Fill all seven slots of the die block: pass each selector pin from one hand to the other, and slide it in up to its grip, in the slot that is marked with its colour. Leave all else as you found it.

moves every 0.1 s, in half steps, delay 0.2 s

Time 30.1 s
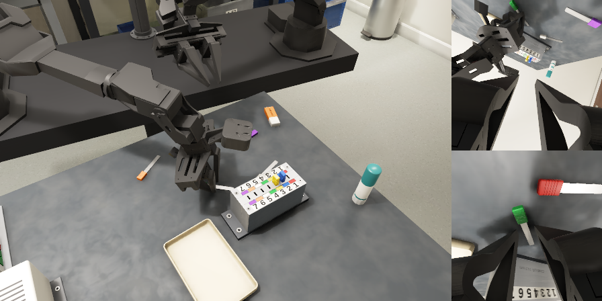C547 R494634346532595495513501599024 L493590376549539422578520559024

hold
R510490503
hold
R505480503 L505456503
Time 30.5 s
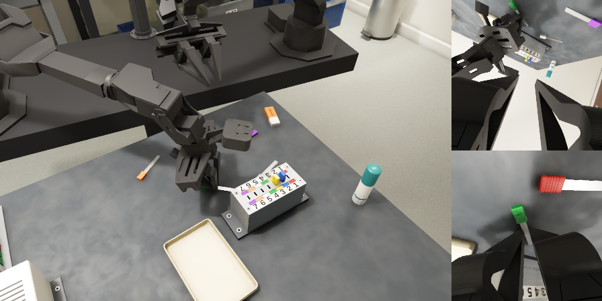C547 R495634345533594495513501599007 L493590376549539422578520559024

R503428504499502493500 L504470497494500504500
R500376504503508490500 L503486490495500502500
R502366514524534487500 L503488486
R510364525548562484500 L504490479
R514358530568584480500 L504492478
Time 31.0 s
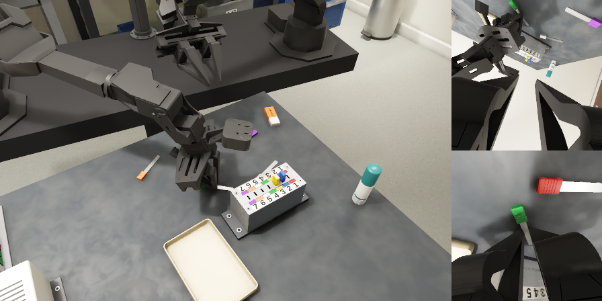C547 R494631347530595498517497598007 L493590375549539422578520559024

R515354532578594478500 L504488478
R513372531582596483500 L504488478
R514386530584596488500 L504488479496502503500
R514388530586596494500 L505488480
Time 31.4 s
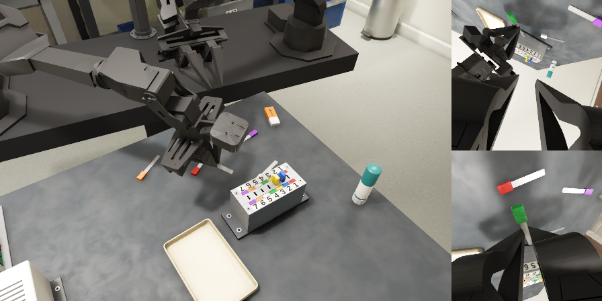C547 R495621351537592515555465576007 L494591373549539422578520559024

R512398530588594499500 L504488482
R511404532590592503500 L504490482
R511406532593590506500 L504490482
R512406530593588511500 L504488484
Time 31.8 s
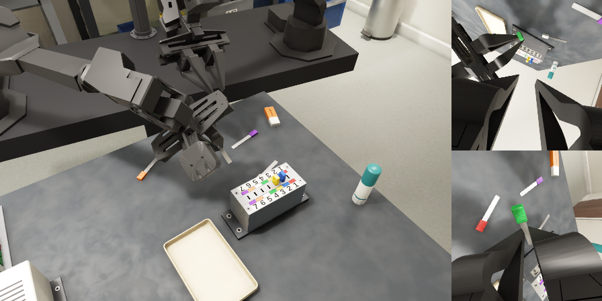C547 R497615356547581534583446514007 L495592371549539422578520559024

R511406528592582512500 L504486487
R510410525583572512500 L504486488
R510414521573562510500 L503486490
R508418515555546505500 L502488492
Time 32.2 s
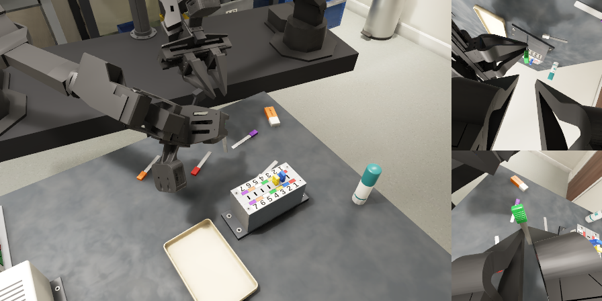C547 R498611362558566547580467449007 L495593370549540422578520559024

R506420510540534500500
R504424506522520496500 L501488494
hold
hold
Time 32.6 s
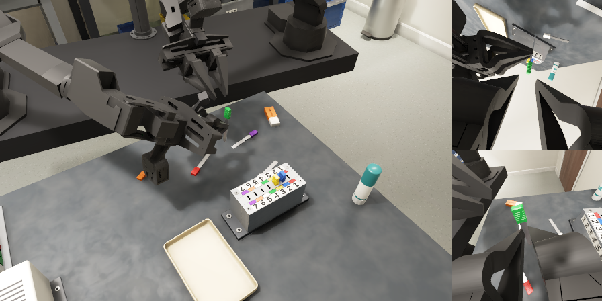C547 R499609364564556552565495424007 L496593369548539422578520559024

hold
L509494482497500501496
L515500470
L521504462499500502500
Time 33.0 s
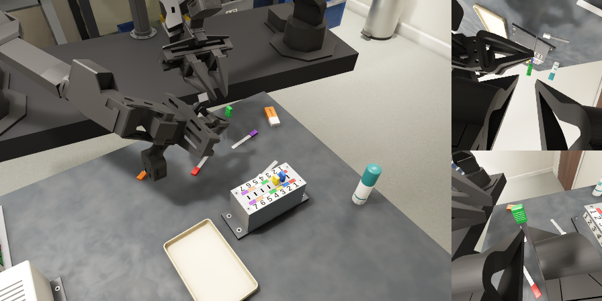C547 R499609365565555552563498423007 L496593369548539422578520559024

L521502463
L514496471
hold
hold
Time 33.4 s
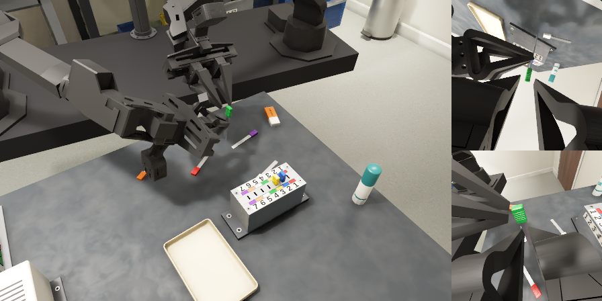C547 R499609365565555552563498423007 L499596365549540423578520559020

hold
L499480493495502502480
hold
hold
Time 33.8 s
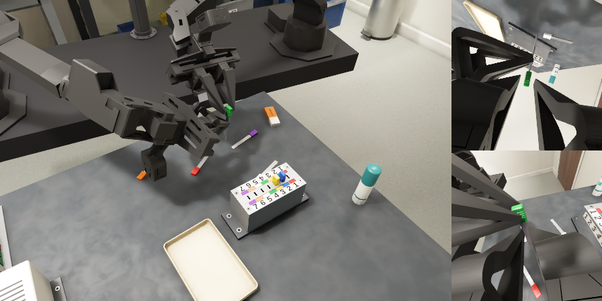C547 R499609365565555552563498423007 L499597364549541423578519559020

hold
R501432498496502489517
hold
hold
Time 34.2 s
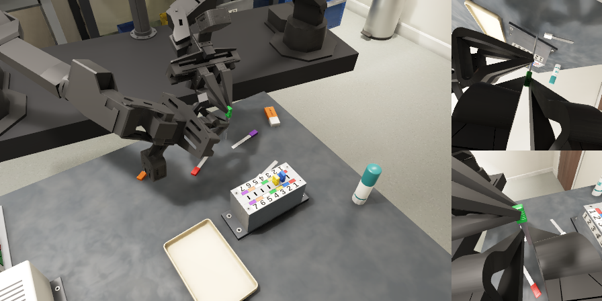C547 R499609365565555552563498422019 L499597364548540422578520559006

hold
R497430496
R479422485494500490500
R453410472487498494500 L502480492
R414400475471494508500 L513472470497502496500
R382394486451494522500 L528462445499506488500
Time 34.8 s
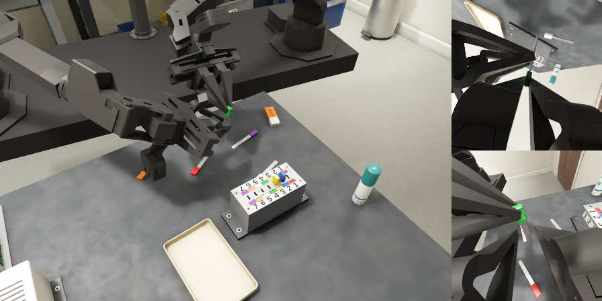C547 R498608364565555552563499422024 L499597364548540422578520559006

R355392504424494536500 L544452412501510480500
R341394514403496541500 L556446392501510476500
R343400522396498538500 L560450389498510477500
R360408522400498526500 L559460395496508480500
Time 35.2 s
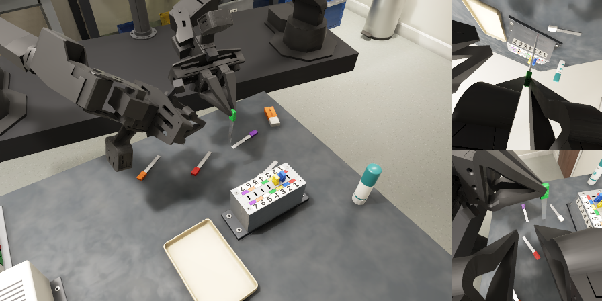C547 R481602361552576538566491426024 L503594356549539422582512557006

R391422517420496513500 L554478406496506487500
R422436513440496504500 L548494417
R453448508462496499500 L538502432497502496500
L528504449
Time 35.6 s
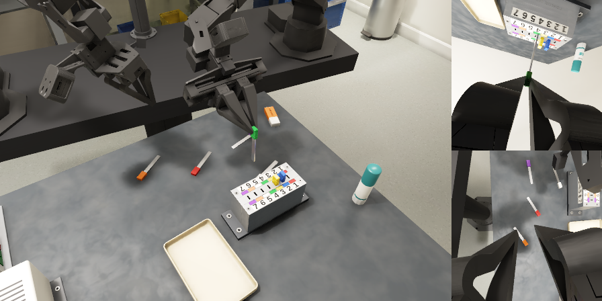C547 R460594364536593497571471436024 L512592341549535420585502553006

L514496467
hold
hold
hold
